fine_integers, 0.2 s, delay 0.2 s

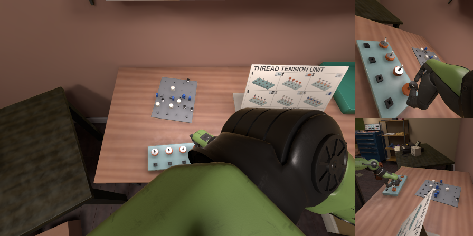R 220 -267 61, 0 0 -100, 100 -5 0, 12, tips 18 28 106, 17 65 108, 6 44 65, -10 42 57. Base. Head -40 62. Camera 99 -42 785, 36 -30 -88, -64 -77 0
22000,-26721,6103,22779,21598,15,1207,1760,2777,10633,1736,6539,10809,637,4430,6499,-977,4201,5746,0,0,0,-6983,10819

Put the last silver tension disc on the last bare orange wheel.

22040,-26684,3798,23025,21328,19,0,1717,2979,10496,1753,6138,10644,638,4431,6490,-973,4125,5822,1,0,-1,-6968,10819
